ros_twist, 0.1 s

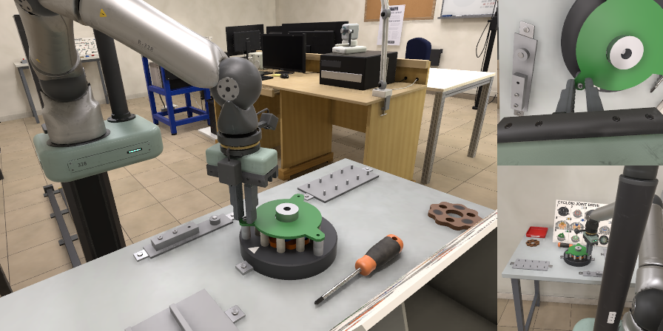R 636 152 79, 0 0 -100, 92 40 0, 15. Base. Camera 1055 -118 389, -76 51 -40, 58 81 -6

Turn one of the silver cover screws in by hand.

twist: {linear: {x: 0.000, y: 0.000, z: 0.000}, angular: {x: 0.00, y: 0.00, z: 0.00}}
gripper: {position: 0.000}
cmd_vel: {linear: {x: 0.000, y: 0.000}, angular: {z: 0.00}}
